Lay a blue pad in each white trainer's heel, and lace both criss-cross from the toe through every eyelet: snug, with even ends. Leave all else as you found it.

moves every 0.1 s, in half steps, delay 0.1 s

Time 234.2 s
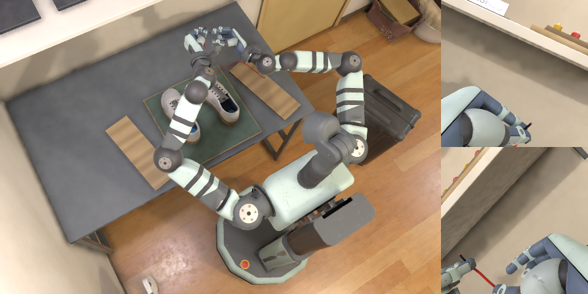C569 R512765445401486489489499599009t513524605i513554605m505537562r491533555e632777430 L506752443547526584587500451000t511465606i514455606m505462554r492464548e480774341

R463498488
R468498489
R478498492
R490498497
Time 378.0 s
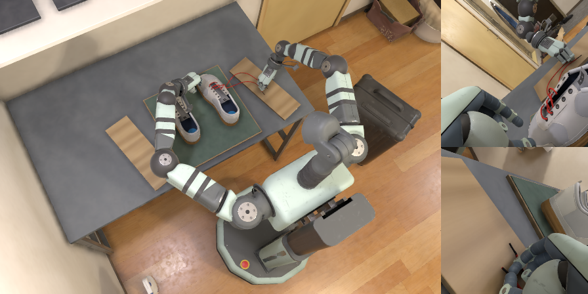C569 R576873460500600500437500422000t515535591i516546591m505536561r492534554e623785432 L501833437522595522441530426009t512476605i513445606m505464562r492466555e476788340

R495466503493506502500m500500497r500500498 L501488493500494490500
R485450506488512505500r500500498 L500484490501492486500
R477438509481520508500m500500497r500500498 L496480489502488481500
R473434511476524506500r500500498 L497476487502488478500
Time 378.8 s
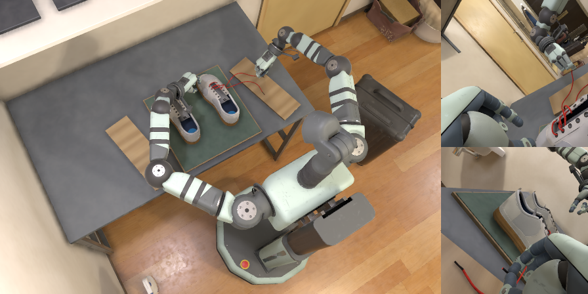C569 R568854464490597478422479441000t515535591i516545592m506536554r492534549e627788433 L501826435539588527459543419009t512476605i513445606m505464562r492466555e472792332

R478446508472526508500m500501499r500501499 L497476487502486476500
R481450508474526510500r500501499 L499474489503486477500
R481452508474526510500 L499476486503486477500
R482452506474528510500r500501499 L499476486503488477500
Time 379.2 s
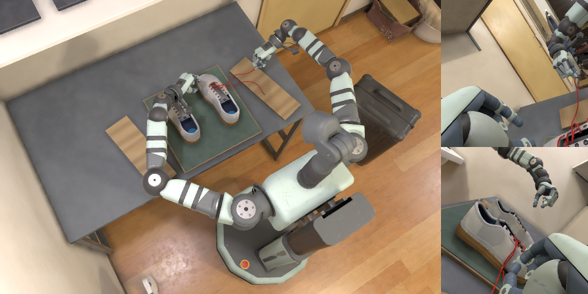C569 R563842466479590463415464462000t515535591i516545592m506538553r492535548e629791433 L500821433550580532475549416009t512476605i513445606m505464562r492466555e469797326

R482452506472528508500 L499476489502488476500
R482454506472526508500 L500474490501486477500
R483454504474526510500 L500476490501486477500
R482452500474526510500 L502476488503486477500
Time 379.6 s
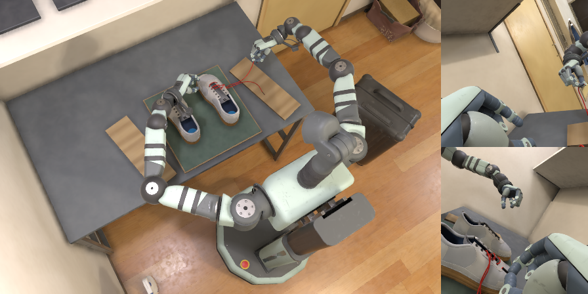C569 R559832468465580451412454487000t515535591i516545592m506538553r492536547e633793433 L500815431559571538492553415009t512476605i513445606m505464562r492466555e468800321

R480452499474526510500 L502474491503486477500
R478452498472526508500 L502476491503486477500
R478454495474526507500 L504474493503486477500
R478454492474526507500 L504476493501486477500
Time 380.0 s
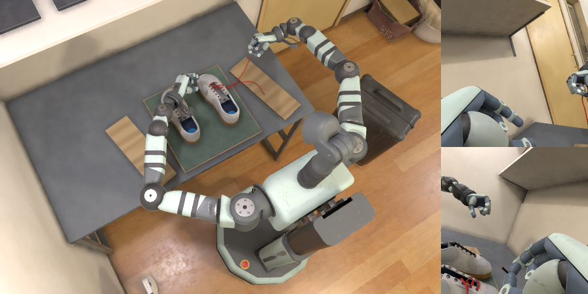C569 R554822468451567445415448513000t515535591i516545592m506538553r492536547e639795433 L500810429566560546509554416009t512476605i513445606m505464562r492466555e467803316

R478452489474526510500 L505474494501486477500
R476452488474528510500e529528496 L507474495503488477500
R476450485474528510500 L508474496503488477500
R474450484472526508500 L507476498502486478500
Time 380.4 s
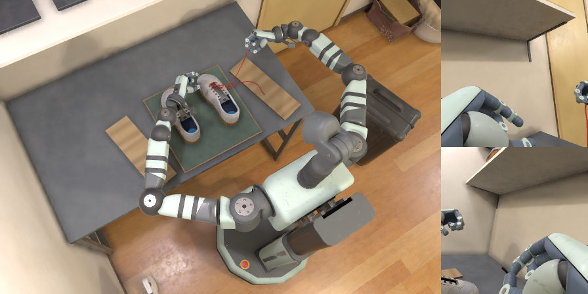C569 R548812467436553444423448538000t514535591i516545592m506538553r492536547e647799431 L501804429570548553526552418009t512476605i513445606m505464562r492466555e467805313

R473448480474526510500 L507474498503486477500
R473450480474526510500 L510474498502486476500e503518500
R472450477474526510500 L510474500501486477500e503518505
R471450476472528508500 L512474502502486478500e502510507
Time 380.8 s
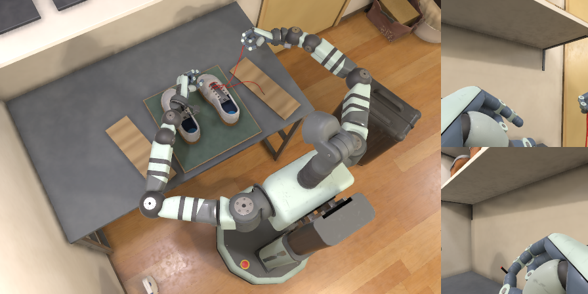C569 R542801464423538448436453561000t514535591i516545592m506538553r492536547e652802430 L503799429572535560542547422009t512476605i513445606m505464562r492466555e467807311

R471452476474528507500 L513474503502486478500
R469450475475526508500 L513472503503486477500
R469448475474526510500 L515472504503486477500
R469448475474526510500 L515474507502486476500
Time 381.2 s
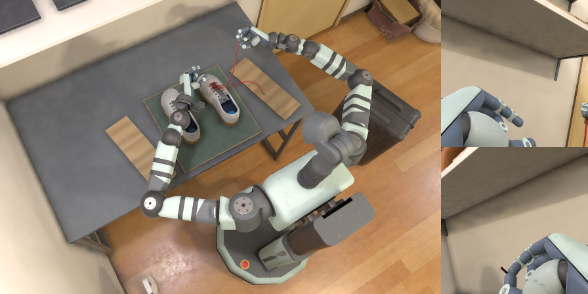C569 R537792460414526457450463578000t514535591i516545592m506538553r492536547e653802430 L505794430571524566555541427009t512476605i513445606m505464562r492466555e467809312

R469448475472528508500 L516472508501486477500
R470450473474528507500 L516472508502486478500
R470448473475528508500 L519472508502486478500
R469448475475526508500 L521472509503486477500
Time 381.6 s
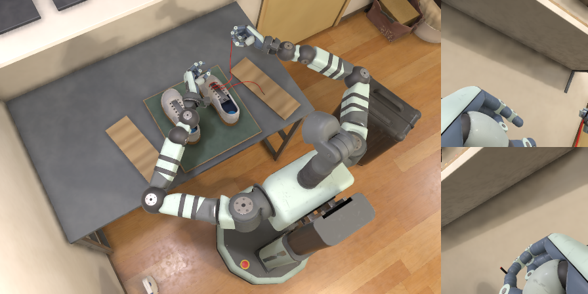C569 R529780455405512472470479593000t514535591i516545592m506538553r492536547e649800431 L508787432566511574569530434009t512476605i513445606m505464562r492466555e468809316

R469448475474526510500e443474510 L521472509503486477500
R471448476475524508500e437470507 L518472510502486478500
R478448479482520506500e442468504 L520470511501486477500
R488452483490512502500 L520472511502486478500
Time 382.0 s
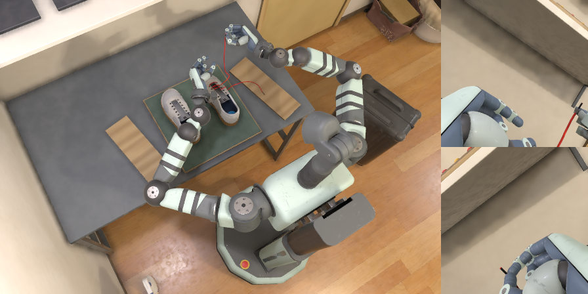C569 R522769450401502489489495599000t514535591i516545592m506538553r492536547e638794433 L512781435559499580579518442009t512476605i513445606m505464562r492466555e470810323

R496460489 L521472512502486478500
R499468492 L523470513502488478500e519506549
R501482496 L523474519501490483500e519504549
L521482522502492488500
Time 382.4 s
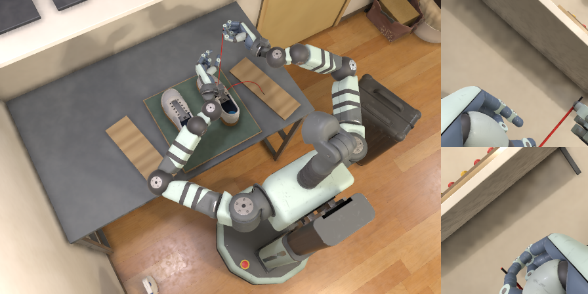C569 R520761448400500494494500600000t514535591i516545592m506538553r492536547e632788433 L515775438551489585586505449009t512476605i513445606m505464562r492466555e473809332

R501504498 L516486521
R501512496 L511494515500498497500
R501510496 L508496506
L503498500
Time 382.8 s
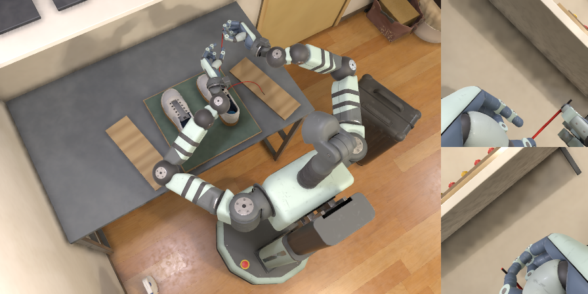C569 R520761448400500494494500600000t514535591i516545592m506538553r492536547e632788433 L519773442547486587588500452009t512476605i513445606m505464562r492466555e476809339

R501500498
hold
hold
hold
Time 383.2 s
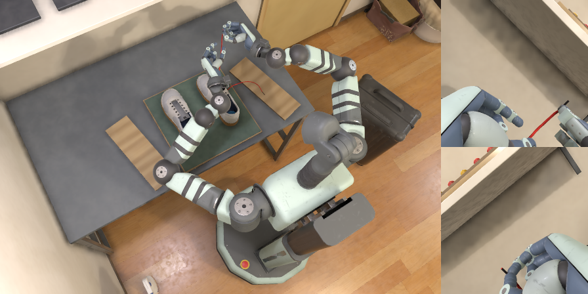C569 R520762448400500494494500600000t514535591i516545592m506538553r492536547e632789433 L519773442547486587588500453009t512476605i513445606m505464562r492466555e476809340

L501498498
R503498497
hold
hold
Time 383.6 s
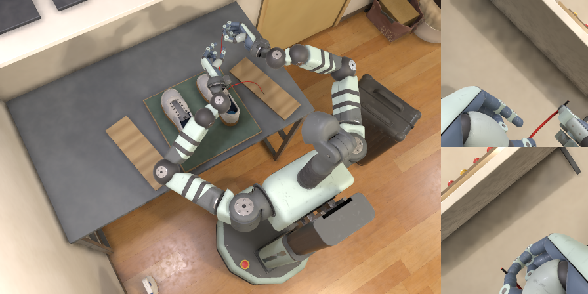C569 R520762448400500494494500600000t514535591i516545592m506538553r492536547e632789433 L519773443547486587588500453009t512476605i513445606m505464562r492466555e476809340

R501498498
hold
L505494504
L510488513
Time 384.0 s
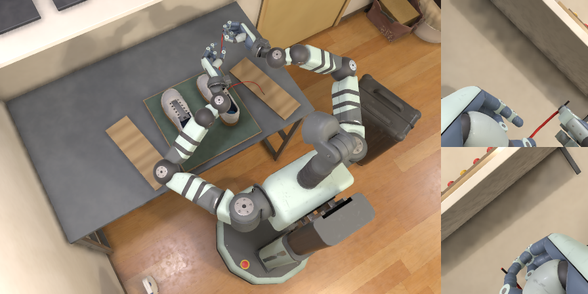C569 R520762448400500494494500600000t514535591i516545592m506538553r492536547e632789433 L519773443547486587588500453009t512476605i513445606m505464562r492466555e476809340

L515486520
L518488525
L513494521
hold
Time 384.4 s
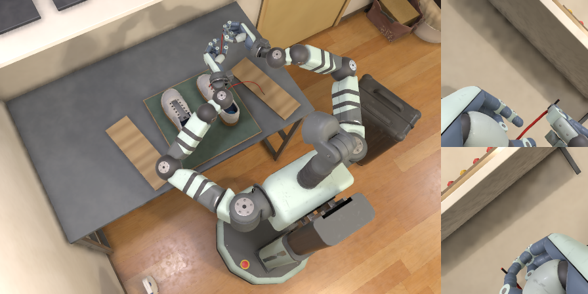C569 R520762448400500494494500600000t514535591i516545592m506538553r492536547e632789433 L521771447547486587588500453009t512476605i513445606m505464562r492466555e479807344

hold
hold
hold
hold
